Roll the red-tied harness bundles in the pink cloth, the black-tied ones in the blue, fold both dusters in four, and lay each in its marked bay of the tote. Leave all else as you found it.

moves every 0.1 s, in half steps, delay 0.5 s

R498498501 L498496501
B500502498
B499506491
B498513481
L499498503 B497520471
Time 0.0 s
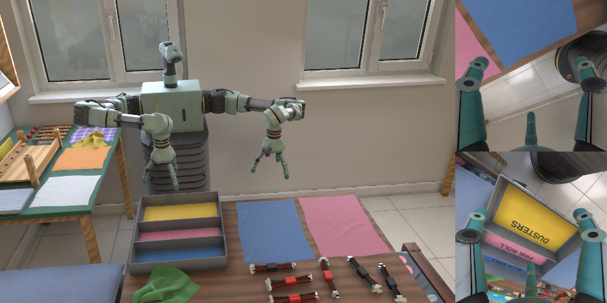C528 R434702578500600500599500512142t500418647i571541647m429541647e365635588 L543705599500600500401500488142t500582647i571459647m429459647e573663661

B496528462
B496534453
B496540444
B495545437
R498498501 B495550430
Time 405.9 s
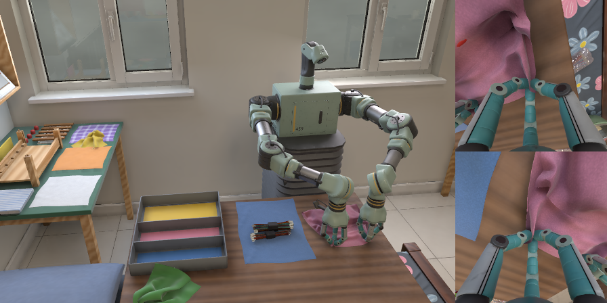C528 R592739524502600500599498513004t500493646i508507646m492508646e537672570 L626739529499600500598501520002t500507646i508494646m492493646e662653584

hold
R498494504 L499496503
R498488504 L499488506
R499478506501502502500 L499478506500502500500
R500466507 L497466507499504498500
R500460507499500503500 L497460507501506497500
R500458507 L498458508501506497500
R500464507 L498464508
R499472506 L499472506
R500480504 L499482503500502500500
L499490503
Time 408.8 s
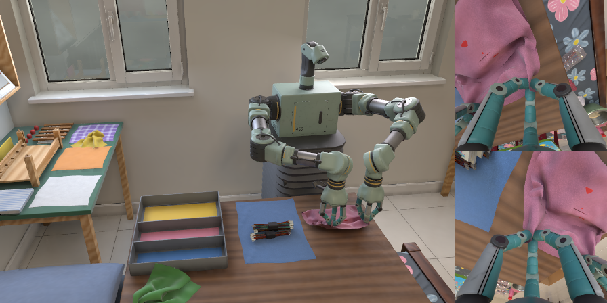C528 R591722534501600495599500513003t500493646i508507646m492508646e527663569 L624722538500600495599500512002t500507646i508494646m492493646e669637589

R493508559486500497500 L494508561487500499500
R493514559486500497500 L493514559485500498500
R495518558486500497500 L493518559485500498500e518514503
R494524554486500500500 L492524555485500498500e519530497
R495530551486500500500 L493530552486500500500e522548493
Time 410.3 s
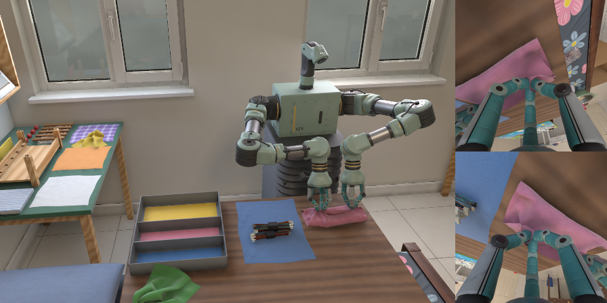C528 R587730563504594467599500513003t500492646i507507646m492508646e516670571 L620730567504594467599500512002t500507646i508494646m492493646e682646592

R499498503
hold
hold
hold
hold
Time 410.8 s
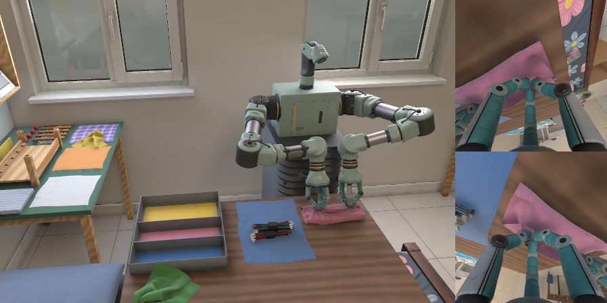C528 R587731566505594466599500513003t500492646i507507646m492508646e516671572 L620731570504594465599500512002t500507646i508494646m492493646e683651592

R501502502 L498502501
R501506502 L498506501503500501500e507520500
R499510503503500501500 L499510503504500500500e507530500
R499510503506500501500 L500510504506500501500e511532502
R499508506507500500500 L499508506507500500500e506526501
R498504508507500500500 L500504507
R498502511507500500500 L499502510507500500500
R499500513506500501500 L499502513506500501500
R498500515506500501500 L498502515507500500500
R497500518506500501500 L497502518507500500500
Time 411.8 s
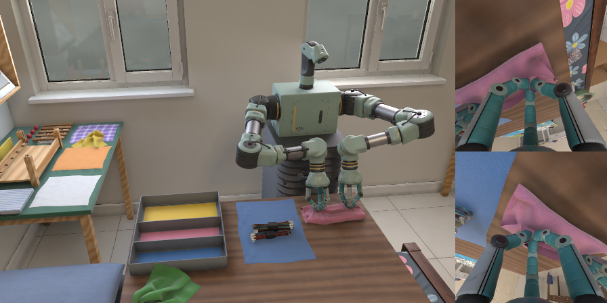C528 R587733566504594467599500513003t500492646i507507646m492508646e516672572 L620733570504594467599500512002t500507646i507494646m492493646e684655592

R497500521507500500500 L498502523507500500500
R496500524507500500500 L497502525507500500500
R496500527507500500500 L497502528506500501500
R497500528506500501500 L498502530506500501500
R496500531506500501500 L497502533507500500500
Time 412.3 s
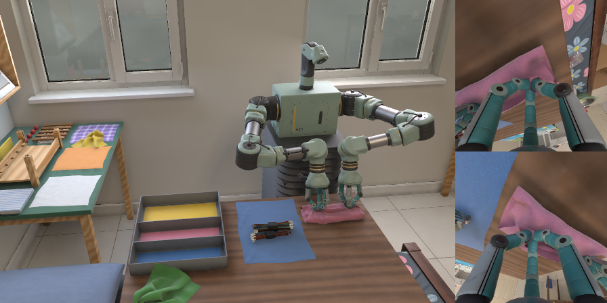C528 R587733568504596471599500513003t500492646i507507646m492508646e516673572 L620733571504596471599500512002t500507646i507494645m492494646e684655592

R496500531506500501500 L497502533507500500500
R497500528506500501500 L496502531507500500500
R497500525506500501500 L496502527
hold
hold
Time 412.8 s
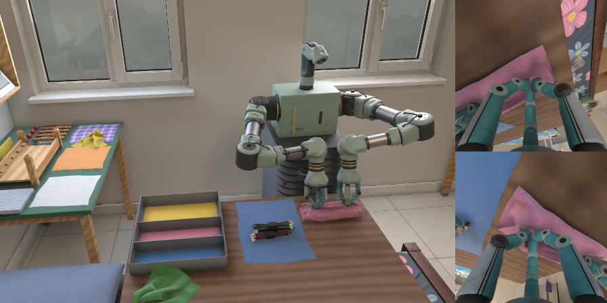C528 R586733573503597475599500513003t500492646i507507646m492508646e516674572 L619733576503597475599500512002t500507646i506494645m492494646e684656592

Le500512500
hold
hold
hold
hold
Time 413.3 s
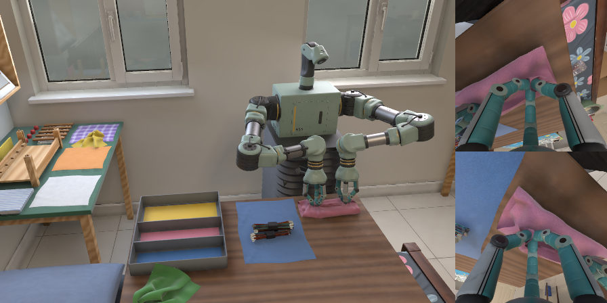C528 R585733577503597478599500512003t500492646i507507646m492508646e516674572 L619733580503597478599500512002t500507646i506494645m492494646e684657592

hold
hold
hold
hold
hold
hold
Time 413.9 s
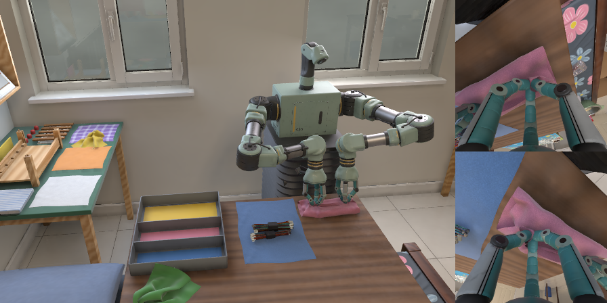C528 R585733577503598478599500512003t500492646i507507646m492508646e516674572 L619733580503597478599500512002t500507646i506494645m492494646e684658592

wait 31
R500492500502500499500 L501494502503500501500
R501484497 L501484497
R501472490504500500500 L501472490506500501500
R501460483506500501500 L501460483506500501500
R502454477507500500500 L502454477507500500500
R503452472507500500500 L503450472507500500500
R503452465507500500500 L504452466508500502500
R505452459508500502500 L506452461508500502500
R505454459510500501500 L505456459510500501500
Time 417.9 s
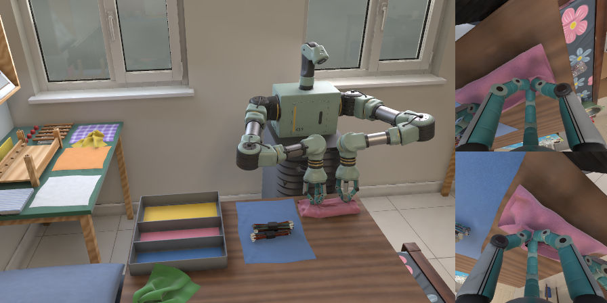C528 R585730576503598480599500512003t500492646i507507646m492508646e516672572 L619730579502598480599500512002t500507646i506494645m492494646e685656592

R506456461510500501500 L505458459510500501500
R505462471508500502500 L504462469
R501466480507500500500 L501466480507500500500
R502470492 L500470493
R499472498503500501500 L499472498
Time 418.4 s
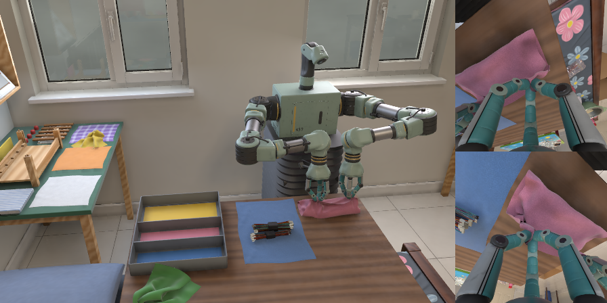C528 R586721569502599485599500512003t500492646i507507646m492508646e515666571 L620722573502599486599500512002t500507646i506494645m492494646e686650594

R498474501 L498474501503500501500
R499476503501500502500 L499476503
R499480503 L499478503
R500484504503500501500 L499482503
R500486504 L499486503
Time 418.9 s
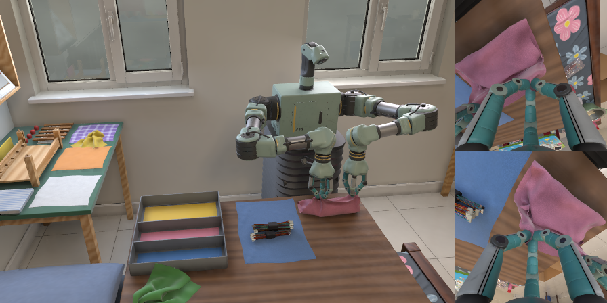C528 R587715565502600490599499512003t500492646i507507646m492508646e516662571 L620716568502600490599500512002t500507646i506494645m492494646e686646594

L500490504502498499500
R499492503
hold
L499498503500500500500
hold
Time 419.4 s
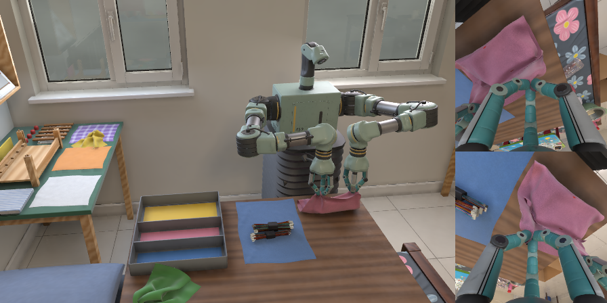C528 R587712565501600492599500512003t500492646i507507646m492508646e516659571 L620712568501600491599500512002t500507646i506494645m492494646e686644595

hold
hold
hold
hold
hold
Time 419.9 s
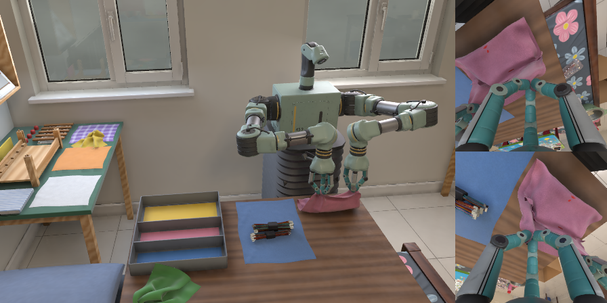C528 R587711565501600492599500512003t500492646i507507646m492508646e517659571 L620712569501600492599500513002t500507646i506494645m492494646e686644595

hold
hold
R499498503
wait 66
R500500496 L500498496
R501502487502500499500 L500500488503500501500
R501506476 L501506476
R503510467504500500500 L503510467506500501500
R503514460 L506516461
R505518456506500501500 L506518458
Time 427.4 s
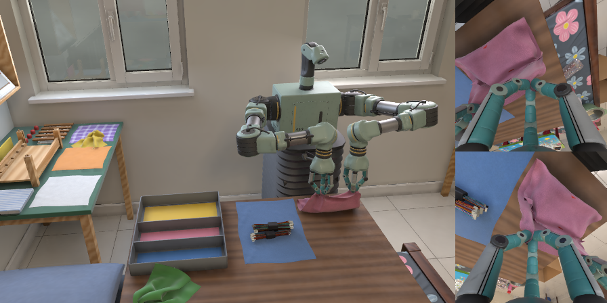C528 R587711565501600492599500512003t500492646i507507646m492508646e517659571 L620712568501600492599500513002t500507646i506494645m492494646e686644595

R507522455 L505522456503500501500
R507526455506500501500 L506524454504500500500
R506528454 L506528454506500501500
R506532454504500500500 L508530452
R506534454503500501500 L508534452503500501500
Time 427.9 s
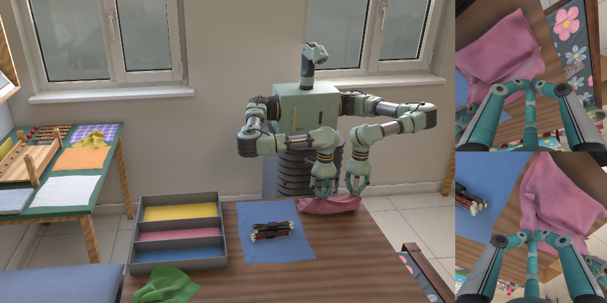C528 R588714559501600494599500513003t500492646i507507646m492508646e517660571 L621714562501600495599500513002t500507646i506494645m492494646e685646593

R507534455503500501500 L507534455503500501500
R506534458503500501500 L506536458503500501500
R507536460 L506534461503500501500
R505538463 L506538465
R504540466 L507540467
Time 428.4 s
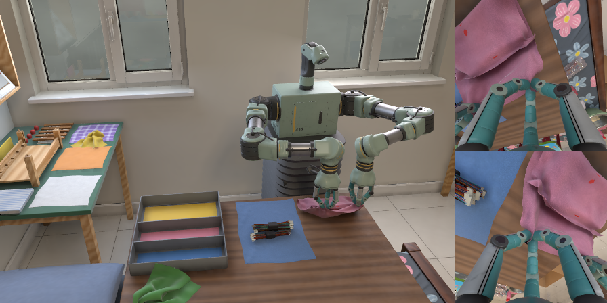C528 R589721549500600498599500512003t500492646i507507646m492508646e521663570 L623721552500600498599500513002t500507646i506494645m492494646e682650591

R504540469 L507542470
R505540471 L505540471
R505534471 L505532471
R505526471 L505526471
R505518471 L505518471
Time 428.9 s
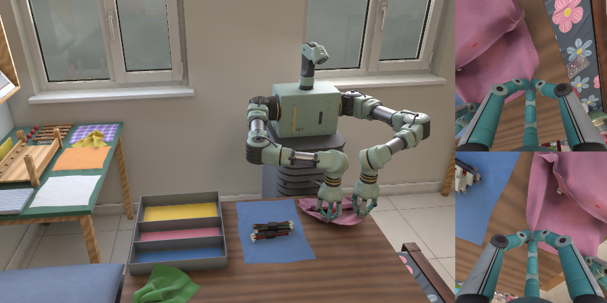C528 R590727541500600500599500513003t500492646i507507645m492508646e526667570 L624727545500600500599500513002t500507646i506494645m492494646e678655589

R505510471 L503512472
R505506471 L503506472
R505504471 L505504471
R505502471 L505502471
R503502472 L505502471
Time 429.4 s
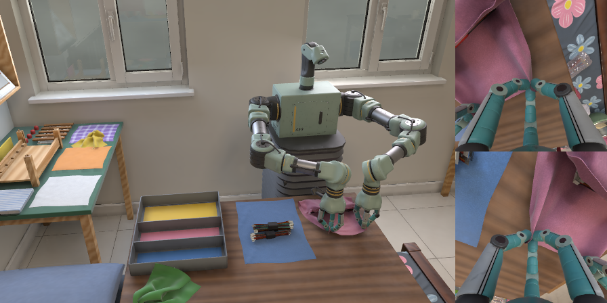C528 R592734535500600500599500513003t500492646i507507645m492508646e530671570 L625734539500600500599500513002t500507646i506494645m492494646e675660587

R505500471 L504502469
R505500471 L504500469
R504500469 L505500471
R503500472 L505498471
R501498476 L504498476
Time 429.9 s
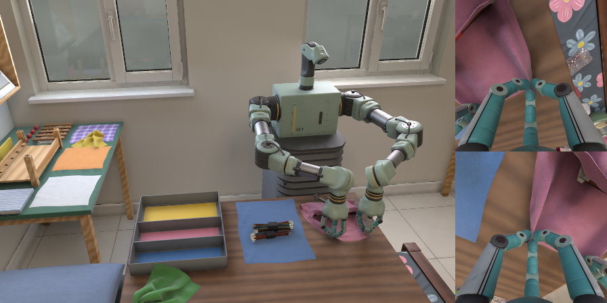C528 R593736529500600500599500512003t500492646i507507645m492508646e534671570 L626736533500600500599500513002t500507646i506494645m492494646e671662586

R503498482 L503498482
L501498490
R500498496
hold
hold
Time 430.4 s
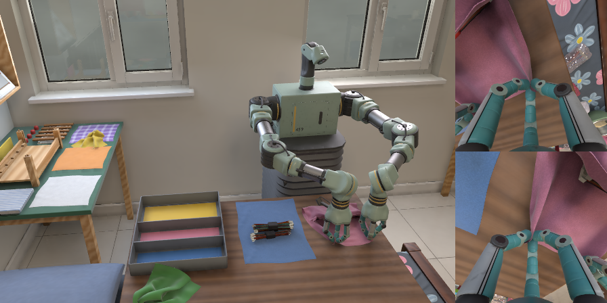C528 R594736523500600500599500512003t500492646i507507645m492508646e540671570 L627736527500600500599500513002t500507646i506494645m492494646e666663584

hold
hold
R499500503 L499500503
R499504503502500499500 L499504503
R499508503 L499510503
R499512503501500497500 L499512503499500503500
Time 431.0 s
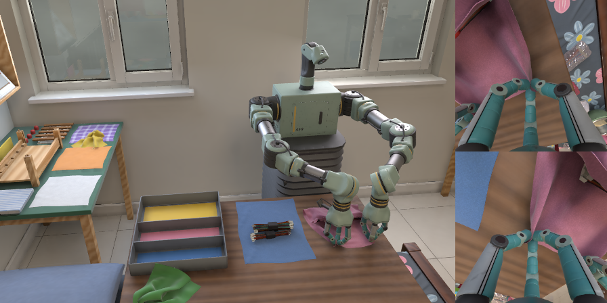C528 R594736521500600499599500513003t500492646i507507645m492508646e542671570 L627737525500600500599500513002t500507646i506494645m492494646e664663584

R499512503 L501512502
R498510504 L501510502
hold
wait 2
Rt500493500i503499502m497498501
R499498503t500492498i503499501
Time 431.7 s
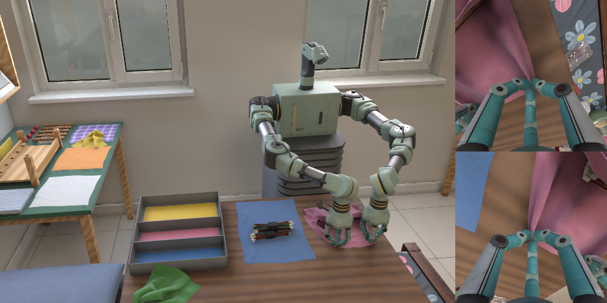C528 R594739521501600500599499513003t500492646i507507645m492508646e542673570 L627739525499600500599501513002t500507646i506494645m492494646e665665584

Rt500491498
Rt500488500
R499498503t500484502
Rt500483502
Rt500483501
